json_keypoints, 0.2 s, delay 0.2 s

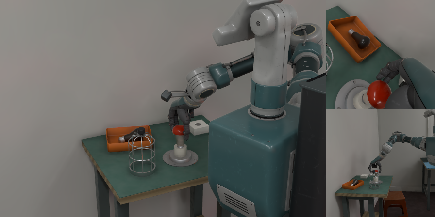R 512 -198 97, 0 0 -100, 95 -31 0, 59, tips 15 9 125, 24 83 126, 6 84 125, -10 40 65, -22 40 58. Camera -570 863 862, 67 -61 -41, -68 -73 -1
{"arm": {"points": [512.4, -197.7, 217.0, 474.2, -185.7, 97.2, 549.4, -210.6, 96.9], "thumb": [15.1, 9.3, 124.6], "index": [24.2, 83.4, 125.5], "middle": [6.4, 83.6, 125.3], "ring": [-9.7, 40.0, 64.8], "little": [-21.8, 40.2, 57.6]}}

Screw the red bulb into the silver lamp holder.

{"arm": {"points": [512.6, -199.0, 216.8, 475.5, -214.7, 97.0, 548.5, -183.8, 96.6], "thumb": [15.2, 9.9, 124.6], "index": [24.2, 83.6, 125.5], "middle": [6.3, 83.8, 125.3], "ring": [-9.7, 40.0, 65.4], "little": [-21.6, 39.6, 58.6]}}
